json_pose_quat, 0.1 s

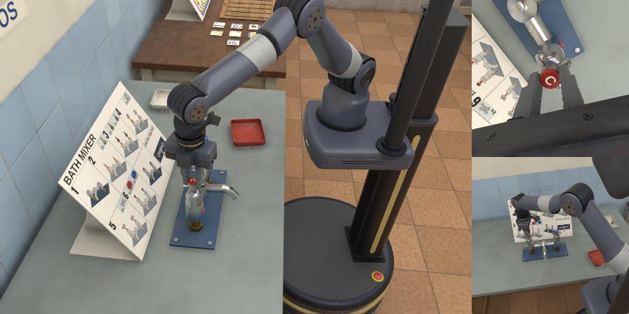R 513 378 1008, 0 0 -100, -94 35 0, 24. Base. Camera 430 1111 1732, -2 -75 -66, -100 1 2
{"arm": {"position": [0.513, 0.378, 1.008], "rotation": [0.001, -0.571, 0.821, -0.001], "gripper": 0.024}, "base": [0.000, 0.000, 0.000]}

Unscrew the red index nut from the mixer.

{"arm": {"rotation": [0.001, -0.578, 0.816, -0.001], "gripper": 0.000}}
